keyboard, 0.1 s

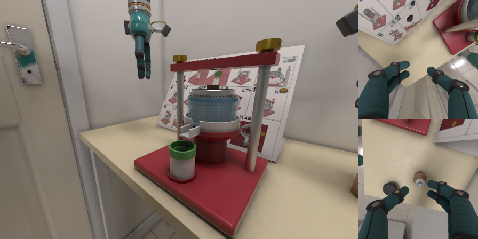R 288 40 173, 0 100 -1, 41 1 91, 38, tips 0 -28 145, 12 27 147, -12 27 146. L -107 -27 431, -1 100 -1, 13 -1 -99, 35, tips 0 27 146, 12 -26 147, -12 -26 147. Base. Head 34 15. Camera 174, 0 26 97, 100 0 0

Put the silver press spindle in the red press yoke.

R> d4 f5 s1 q2 L> x1
